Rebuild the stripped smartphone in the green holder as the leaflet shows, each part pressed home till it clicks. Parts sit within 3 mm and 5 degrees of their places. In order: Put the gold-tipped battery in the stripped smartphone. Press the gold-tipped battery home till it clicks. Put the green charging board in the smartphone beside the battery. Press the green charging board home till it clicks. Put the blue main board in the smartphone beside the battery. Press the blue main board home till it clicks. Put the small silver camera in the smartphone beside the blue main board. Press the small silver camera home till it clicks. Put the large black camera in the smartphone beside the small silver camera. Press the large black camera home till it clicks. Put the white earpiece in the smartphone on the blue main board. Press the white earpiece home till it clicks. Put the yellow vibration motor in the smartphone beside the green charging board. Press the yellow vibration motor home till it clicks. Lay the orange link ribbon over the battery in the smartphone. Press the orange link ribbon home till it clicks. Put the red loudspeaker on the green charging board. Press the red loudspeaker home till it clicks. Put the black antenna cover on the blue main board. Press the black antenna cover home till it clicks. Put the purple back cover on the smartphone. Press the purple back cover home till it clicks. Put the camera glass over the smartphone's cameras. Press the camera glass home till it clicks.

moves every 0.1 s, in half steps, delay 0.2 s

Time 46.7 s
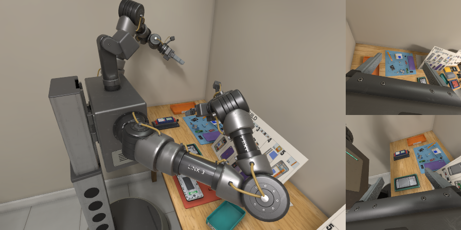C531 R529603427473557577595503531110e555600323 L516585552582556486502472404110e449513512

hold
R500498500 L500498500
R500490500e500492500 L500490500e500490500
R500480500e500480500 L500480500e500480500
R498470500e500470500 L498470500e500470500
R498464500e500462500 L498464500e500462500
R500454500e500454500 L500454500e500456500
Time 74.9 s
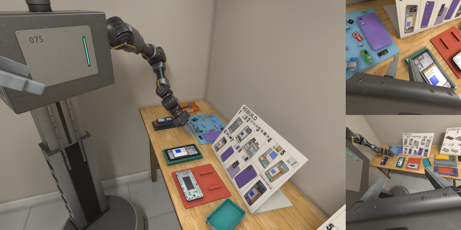C531 R433536337559557556567503426110e349533271 L531663474562575476466499406027e474575543

L528500553502458500500
L528500553502458500500
L526502552502456502500
L526504552500456502500
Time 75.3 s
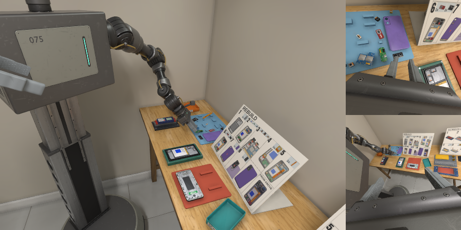C531 R433536337559557557567503426110e349533271 L537664485565576495493499400027e473577543

L526512552502456502500
L524524550502460502500
L519534537502470500500
L510540520500482500500
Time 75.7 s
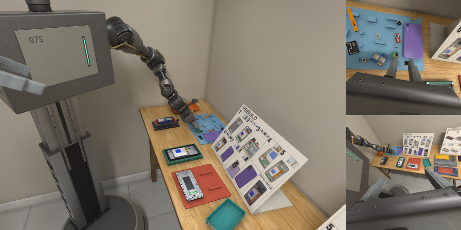C531 R433536337559557556567503426110e349533271 L542665495563576514523500403027e472581541

L505528507500492500500
L500512502
hold
hold
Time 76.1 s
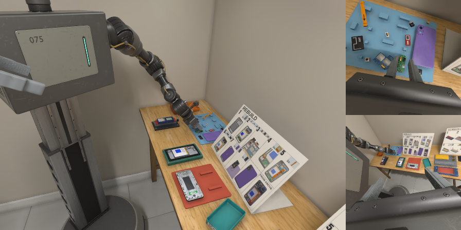C531 R433536337559557556567503426110e349533271 L544671499561577522534500406027e471586537

hold
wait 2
L500510500
L500520500
L500528498
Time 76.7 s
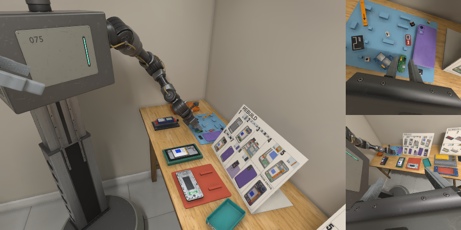C531 R433536337559557556567503426110e349533271 L544671499561577521534500406027e471586537

L500526498
L500518498
hold
L500500500
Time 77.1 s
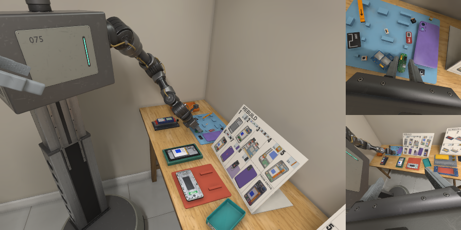C531 R433536337559557556567503426110e349533271 L544676499560577522534500406027e470589535

hold
L500500502500500500495
L500500500
L500500500500500500495
hold
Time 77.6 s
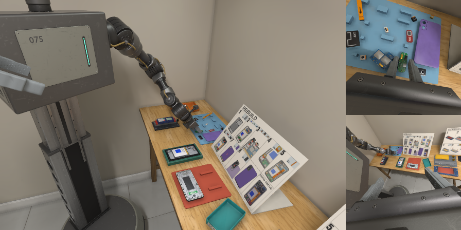C531 R433536337559557556567503426110e349533271 L544677499561577521533500406022e470589535

L500500500500500500495
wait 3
L500480500
L498462498500502500500e496480518
L494446491500508500500
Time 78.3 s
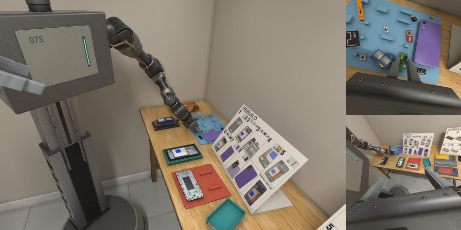C531 R433536337559557556567503426110e349533271 L544677499561577521533500406020e471589535

L486446481500514500500
L478452467500526500500
L471468455500534500500
L466484448500540500500
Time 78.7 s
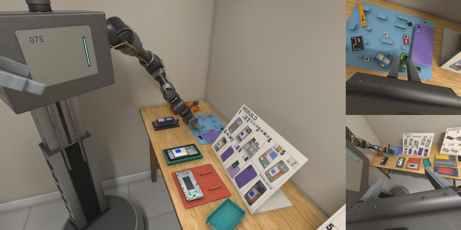C531 R433536337559557557567503426110e349533271 L542667496562577517527500404020e471581541

L465494444500540500500
L464498446500540500500
L462500445500540500500
L462500445498542500500
